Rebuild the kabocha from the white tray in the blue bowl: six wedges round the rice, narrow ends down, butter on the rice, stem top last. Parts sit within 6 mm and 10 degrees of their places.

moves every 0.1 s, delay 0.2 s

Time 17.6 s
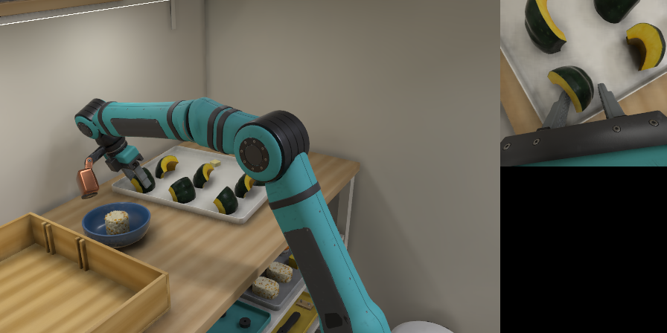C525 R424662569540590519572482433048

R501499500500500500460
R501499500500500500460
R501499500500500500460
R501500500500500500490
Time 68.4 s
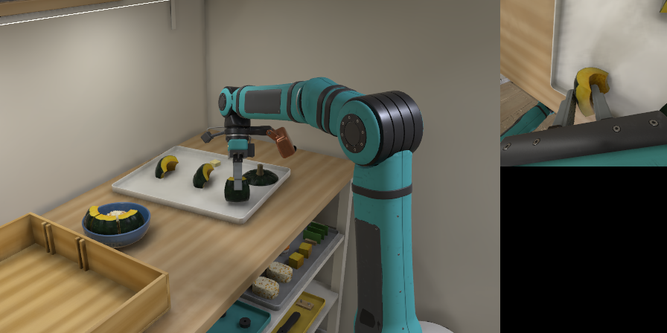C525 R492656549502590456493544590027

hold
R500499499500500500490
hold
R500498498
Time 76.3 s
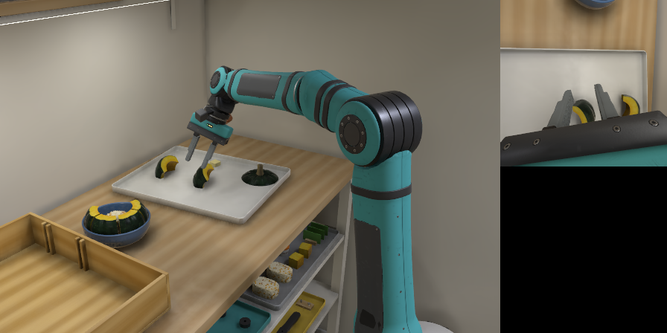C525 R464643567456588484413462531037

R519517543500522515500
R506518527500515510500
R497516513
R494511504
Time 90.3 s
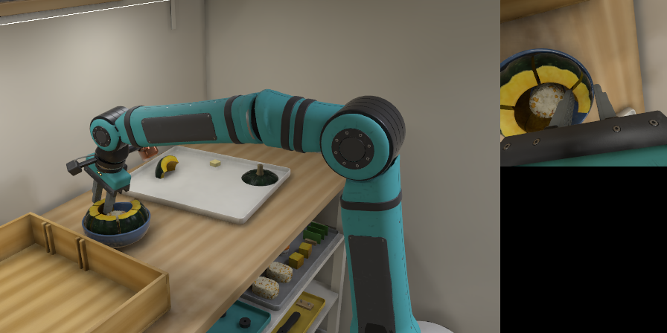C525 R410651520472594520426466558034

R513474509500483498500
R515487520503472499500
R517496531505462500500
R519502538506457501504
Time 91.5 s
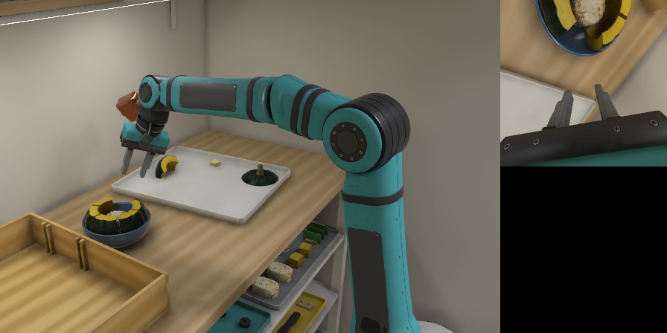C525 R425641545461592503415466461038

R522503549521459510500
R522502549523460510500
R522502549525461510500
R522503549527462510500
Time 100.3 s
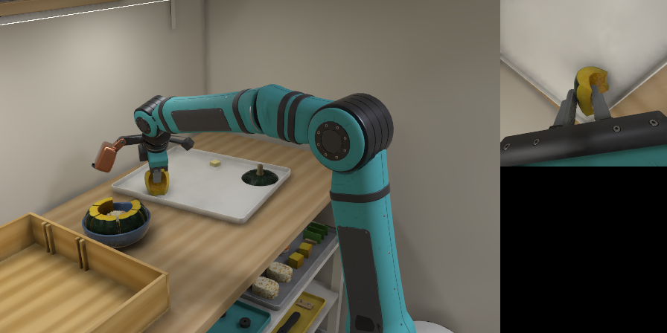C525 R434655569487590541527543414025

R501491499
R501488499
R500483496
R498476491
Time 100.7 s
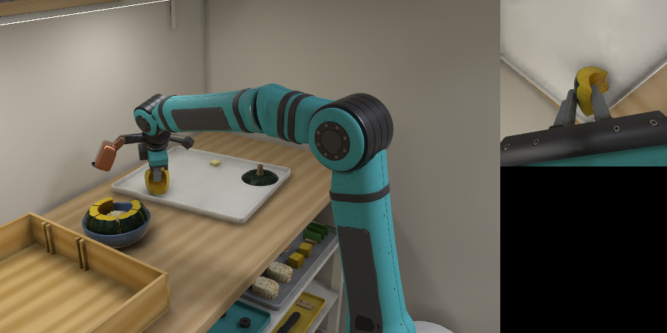C525 R434654569487590541527543414024

R494470478500501500500
R489466463500503500500
R485467447498508500500
R483469436497515500500
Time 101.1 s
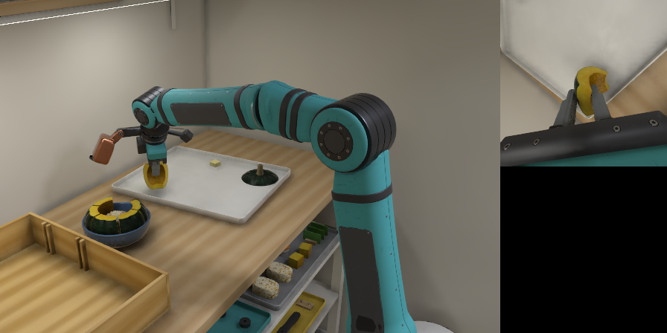C525 R434648567487590541527543414024

R482472431496522500500
R483476431496527499500
R485481439496527499500
R489485452497522499500
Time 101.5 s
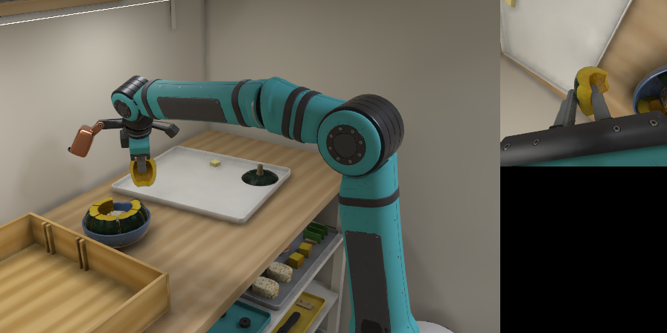C525 R428638548493591540515541410024

R493490468499515500500
hold
hold
hold
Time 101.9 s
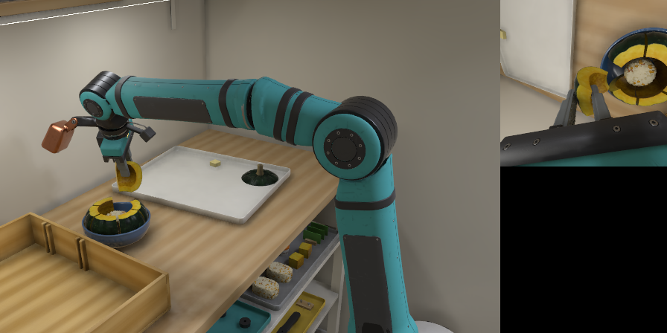C525 R424633531504593538491538408024

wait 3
R502499500
R502499501
hold
hold
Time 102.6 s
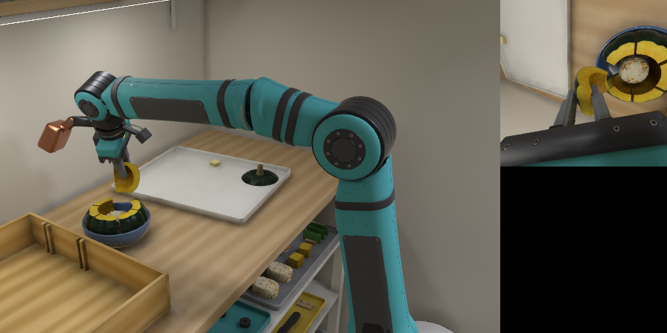C525 R423633530505592538489538408024

hold
R501504499500501500509
R501512497501501500500
R501521495502502500500
R500528494
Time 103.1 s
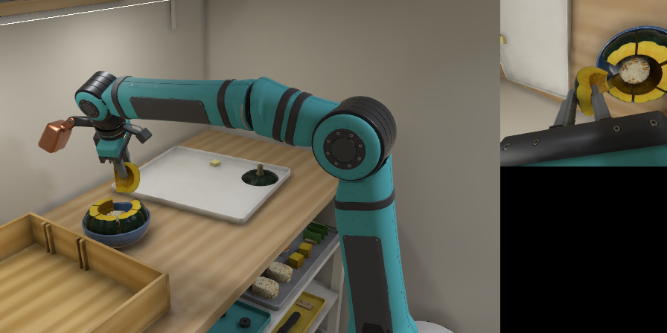C525 R423633530505592538488538408024

R500531493502501501500
R499531492
R500527492
R500521493
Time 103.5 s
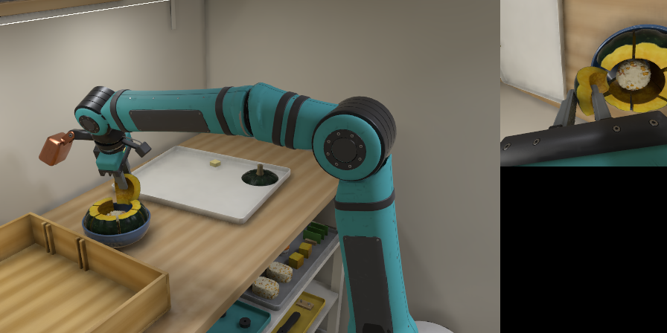C525 R423641529506592539487540409025

R501518495
R501516497
R501513498
R501510499
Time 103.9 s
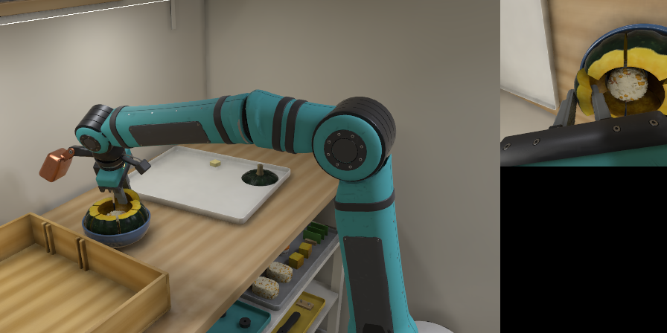C525 R423650526505592540486540409025

hold
hold
hold
R501499500
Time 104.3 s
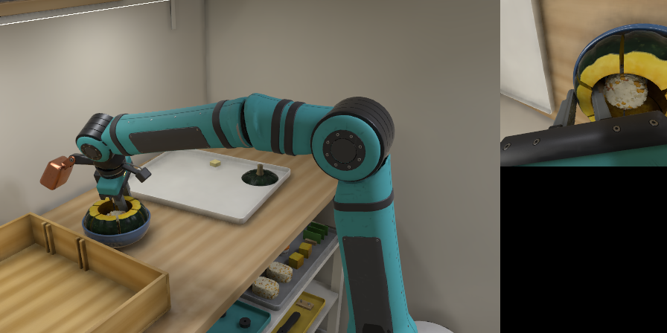C525 R423654526505592540486540409025

hold
hold
R501499500500500500510
R501498500500500500508
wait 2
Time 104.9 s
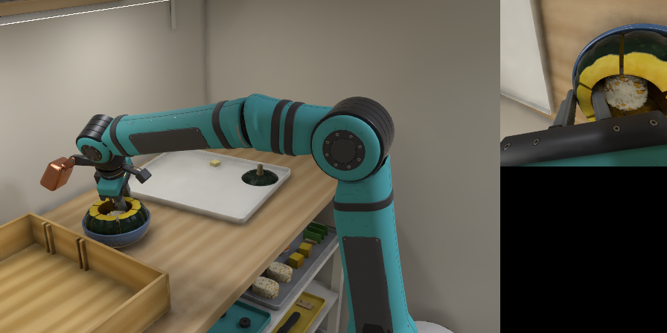C525 R423654526505592540486540409035

R501496499
R501492497498500500500
R501483494496500501500
R500474491493500501500
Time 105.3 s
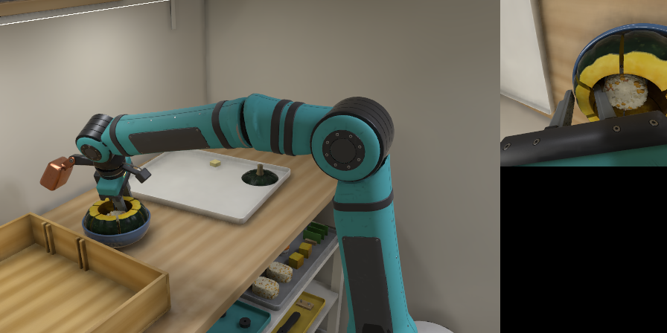C525 R423654526505592540487540409033

R500466490492501502500
R501461491493501501500
R506462501494502501500
R514466517495505501500
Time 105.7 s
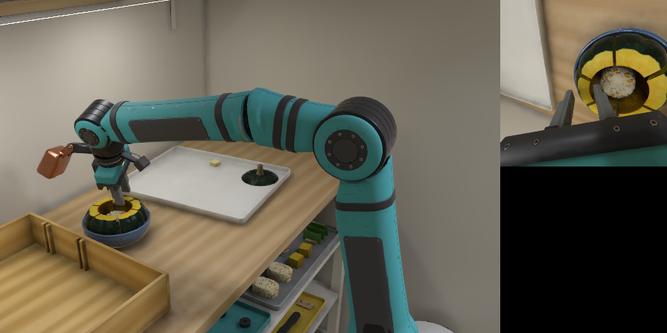C525 R422646523504594533486534407033

R523474536495508501500
R532483554494511501500
R538491565493512501503
R541495572493512501500
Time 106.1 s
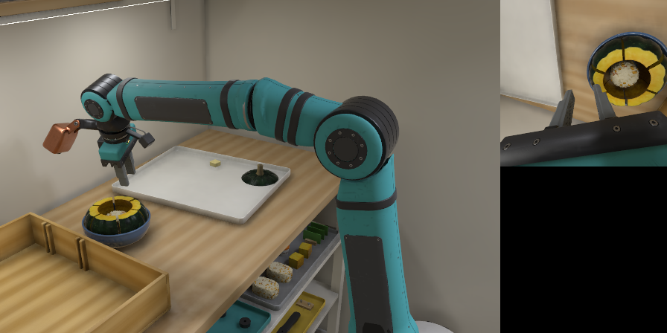C525 R427636529505596527480528406033

R542498573494512501500
R542501573494512501500
R541504573495512502500
R541506573494512502500
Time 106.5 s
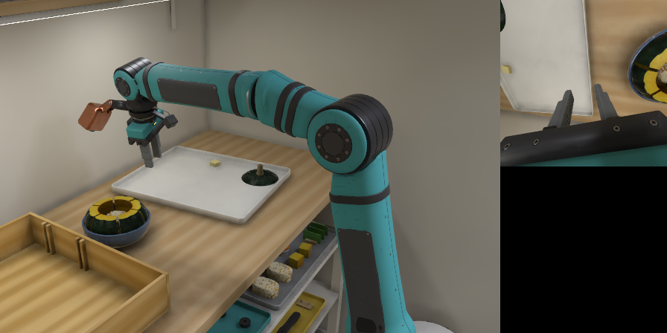C525 R439635551507598519467520408036

R541509573495512502500
R541512573495512502500
R540516572495512503500
R539520571495512503500
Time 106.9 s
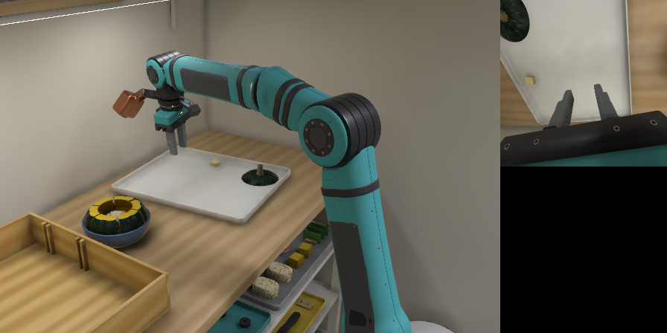C525 R452637575506599511454512412036

R537526568495511503500
R536533565495511503500
R531538557496510503500
R526542545497509503500
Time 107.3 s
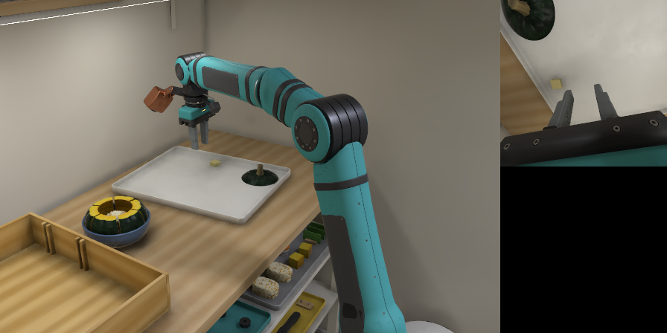C525 R465644598503600504443505418036

R517538530
R509529516500503501500
R504518506
hold
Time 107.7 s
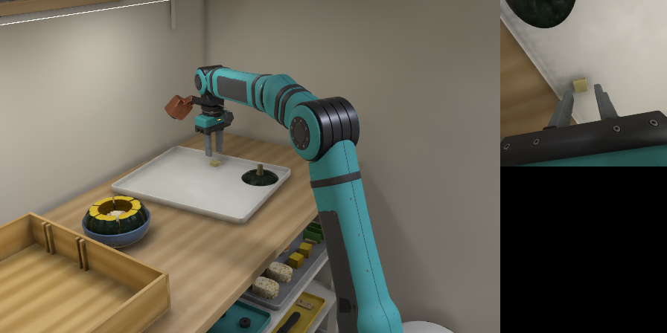C525 R473657613500600500435500424036

R500503499500500500500
hold
hold
R500498499
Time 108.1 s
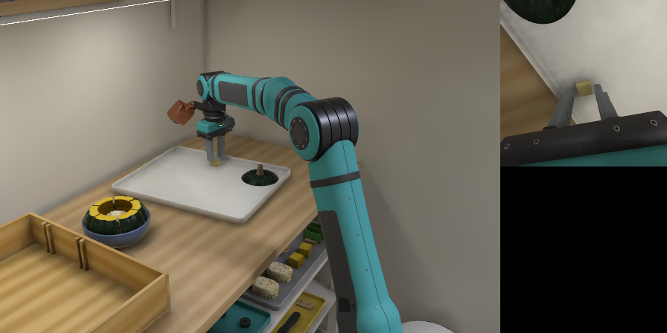C525 R473661614500600500435500424036

hold
hold
R499498498
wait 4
R500503498500501500500
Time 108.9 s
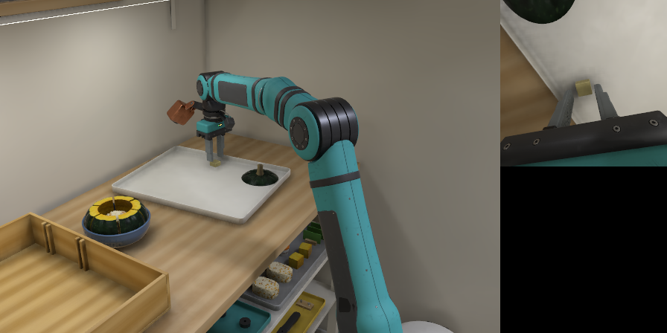C525 R473661614500600500435500424036

R500507498
R500511498
R500511498
hold
R500503498
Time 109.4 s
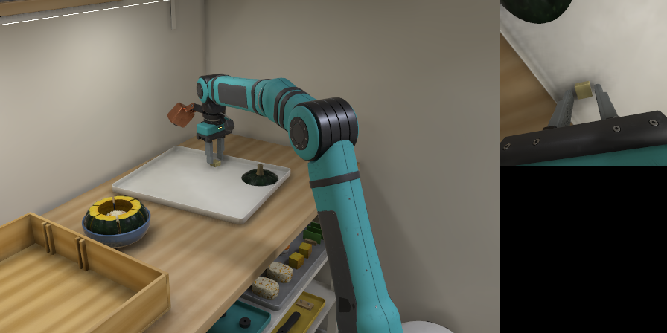C525 R473663614500600500434500425036

hold
R500499499500500500497
R500499499500500500496
hold
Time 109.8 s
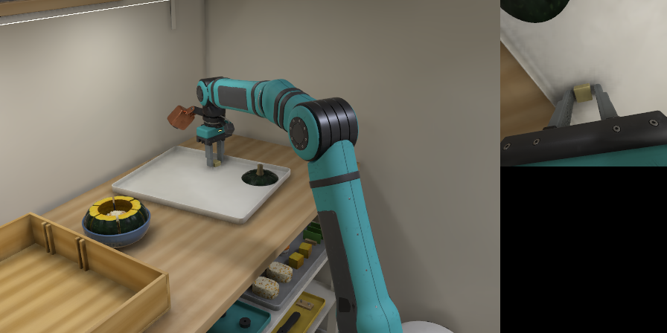C525 R473665613500600500434500425036

R500499499501500500497
hold
R500498498500500500497
hold
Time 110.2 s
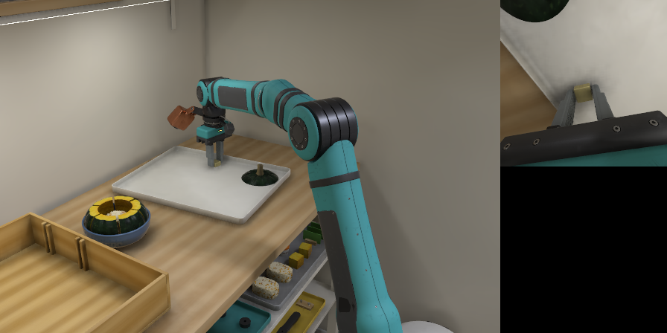C525 R473665613500600500434500425029

R500498499500500500497
R500499499
hold
hold
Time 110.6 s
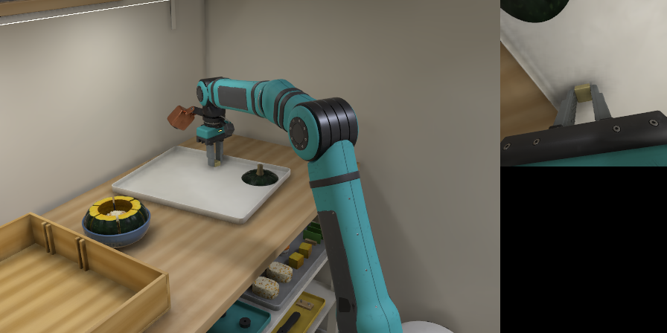C525 R473665613500600500434500425025

hold
R500498499500500500496
R500498499500500500509
R500493499
R500486498500500500497
R498474493500500500509
R494464486500500500509
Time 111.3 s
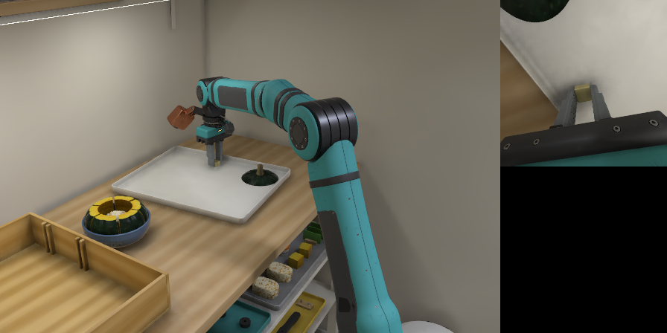C525 R473665614500600500434500425024

R486457470
R478456455
R470460440
R466466431
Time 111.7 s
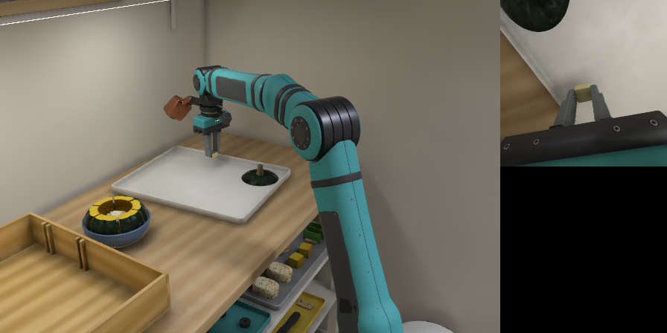C525 R470654608500600500434500425024

R463473427
R463479424
R462483423500501501500
R461486422
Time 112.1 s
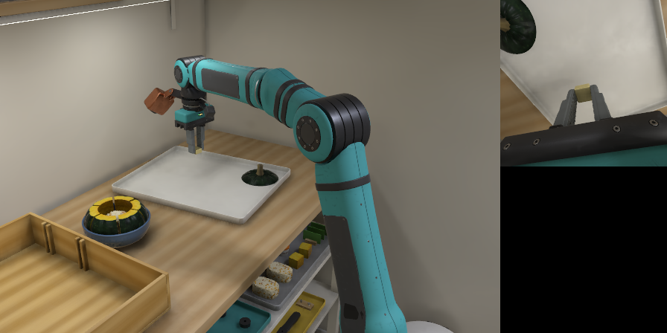C525 R459644587501600500434501425024

R461489422
R461492422
R461494421
R461496421
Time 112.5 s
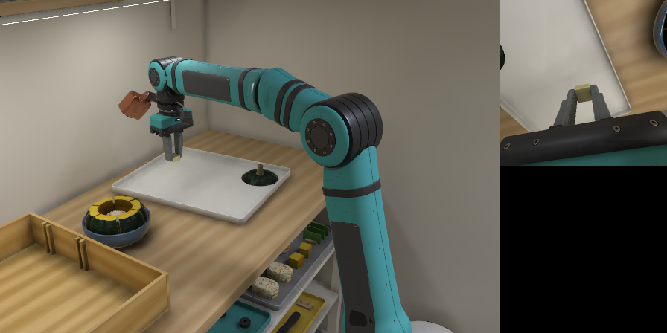C525 R446639562500600501434501425024

R461498421
R461500422499500500500
R462503424
R464505427
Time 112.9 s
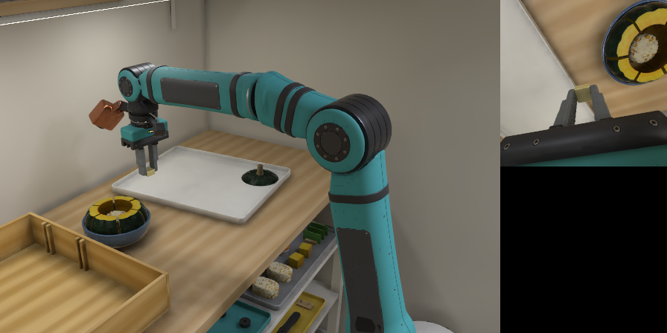C525 R434639537500600501434501425024

R470506440
R478506456
R488504475
R495502488
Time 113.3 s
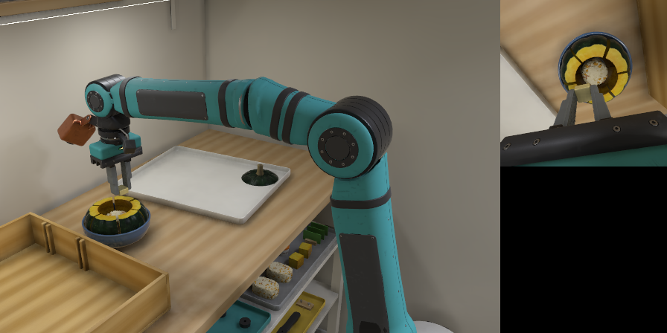C525 R422640515501600501434501425024

hold
hold
hold
hold
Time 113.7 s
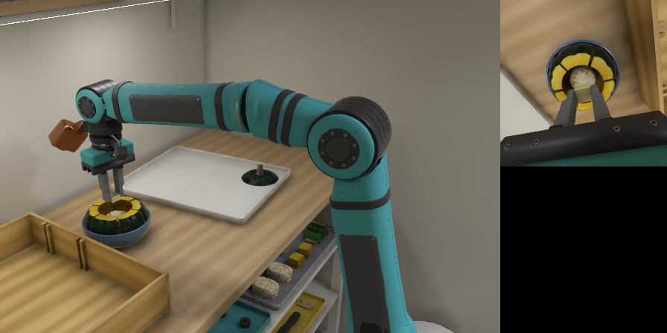C525 R420641511500600500434500425024

hold
hold
R502499501
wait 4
R502507500
R502515501
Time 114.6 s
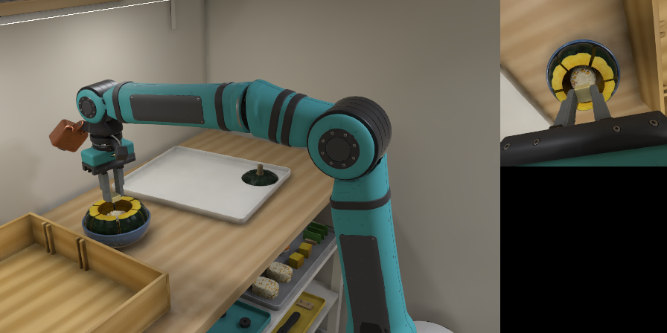C525 R420641511500600500434500425024

R502523501
R501525500
R501521500
R501514500
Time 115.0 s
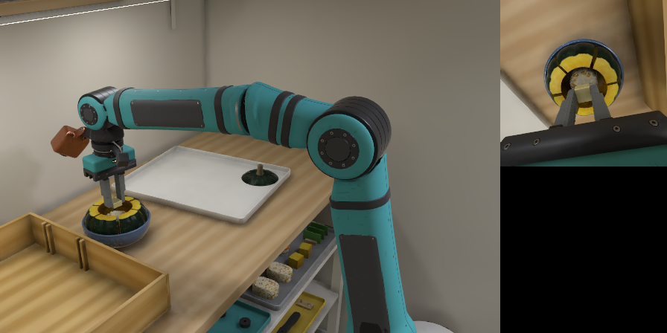C525 R420646511500600500434500425024

R501507500
hold
hold
hold
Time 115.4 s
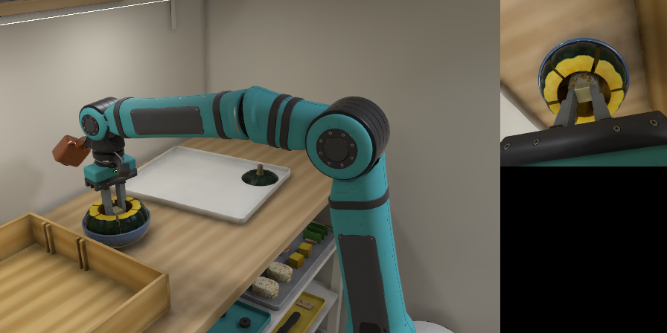C525 R420651511500600500434500425024

R502499500500500500510
hold
hold
hold
R501498500
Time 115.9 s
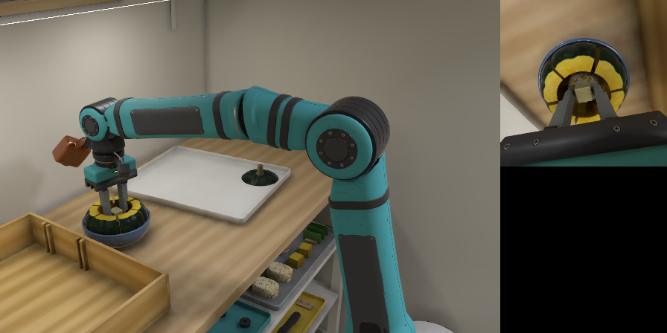C525 R420652511500600500434500425034

R501493499
R501486499
R501473500
R502463501
R509459507500503501500
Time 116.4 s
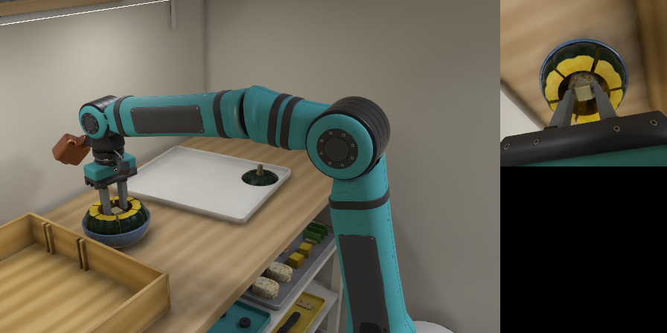C525 R420649511500600500434500425034

R518463515500505501500
R533476529500510500500
R545490541500513500506
R555501550500515500500
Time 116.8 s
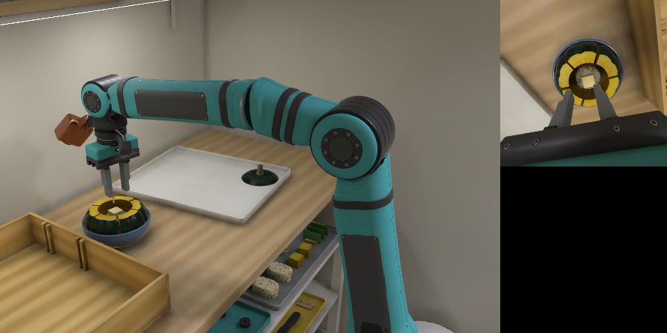C525 R423638514500600500431500427034

R560505554500516500500
R563505556500516500500
R564506556501516499500
R564506557501516499500
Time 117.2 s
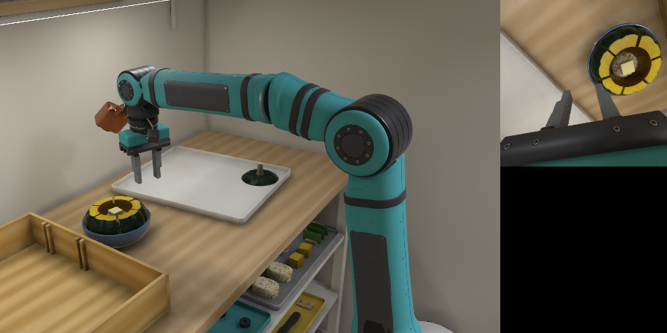C525 R440637529499600499420499440040

R564506557501516499500
R563506557501516500500
R563505557501515500500
R563506557501515499500
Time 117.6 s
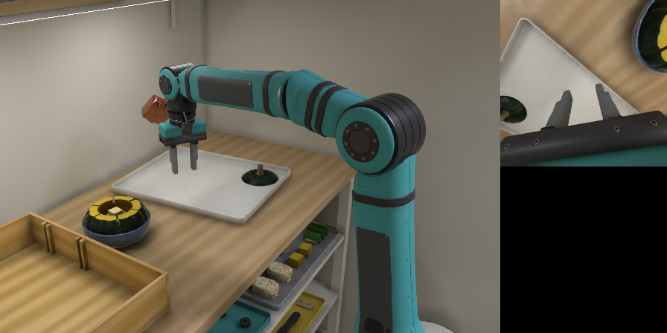C525 R460640548500600499411499455040

R563506556501515499500
R563508557501516499500
R563509556501516499500
R562512556500517499500
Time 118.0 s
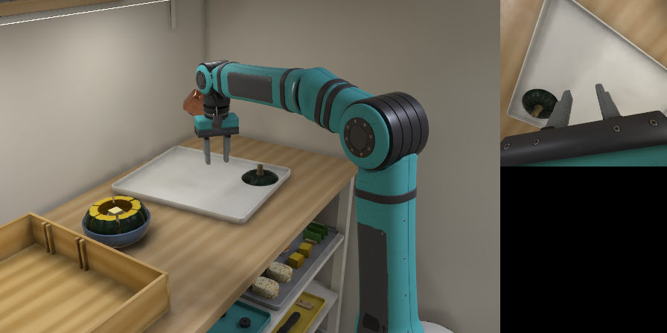C525 R480642566499600500404499471040

R560515554500516499500
R551519546501514499500
R540523536501511499500
R525521521501507499500
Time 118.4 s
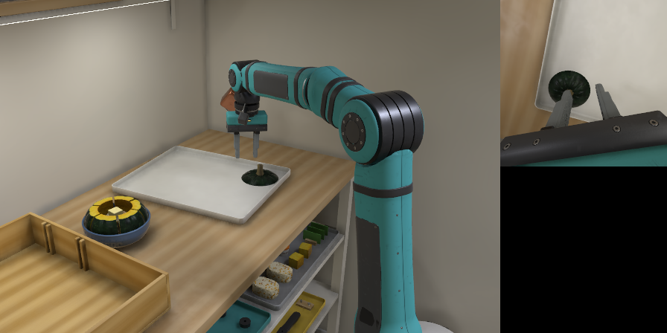C525 R500646584499600499401499490040

R513517510
R505511503
hold
hold
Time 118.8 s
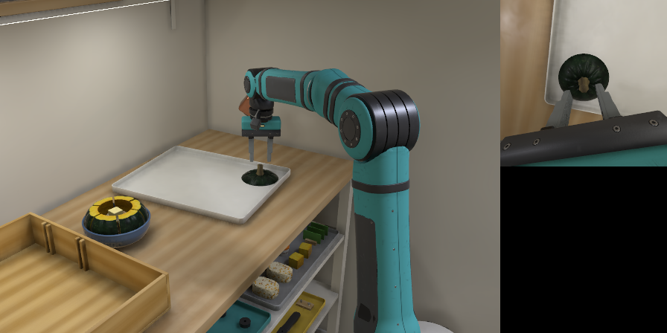C525 R508653591500600500400500498040

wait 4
R499498498
hold
hold
hold
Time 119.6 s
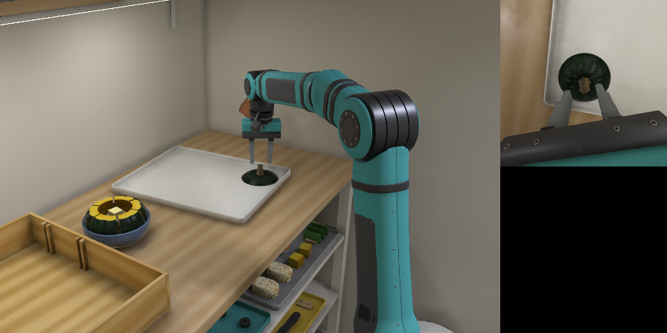C525 R508654591500600500400500498040

hold
R500504499
R499510498
R499515498
R499517498
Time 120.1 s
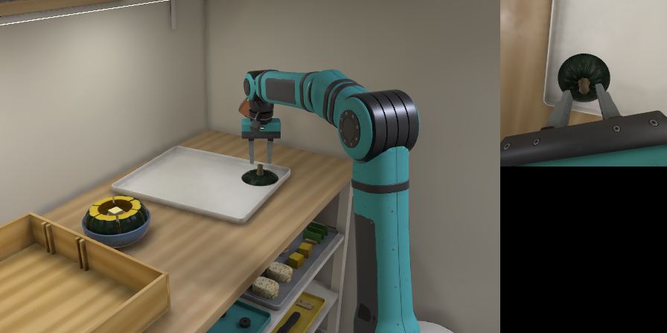C525 R508654591500600500400500498040

R500514499
R500510499
hold
hold
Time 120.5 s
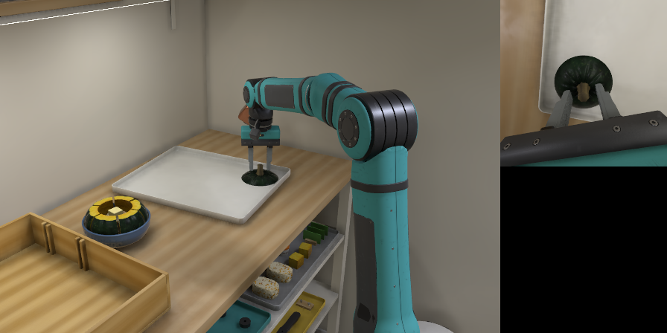C525 R508660591500600500400500498040

hold
R500499499500501500460
hold
hold
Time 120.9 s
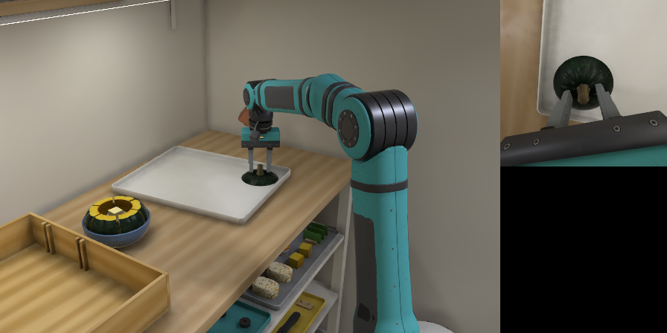C525 R508661591500600500400500498040

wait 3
R500494498
R500487498
R499474497
R496462495501498500500
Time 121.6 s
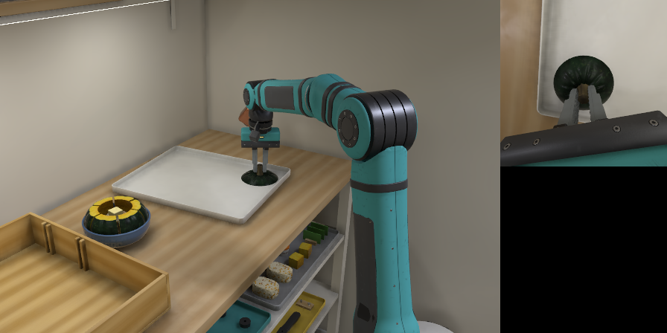C525 R508661591500600500400500498017

R487453487501496501500
R477451477500493500500
R463455465500490500500
R452462455500487500500
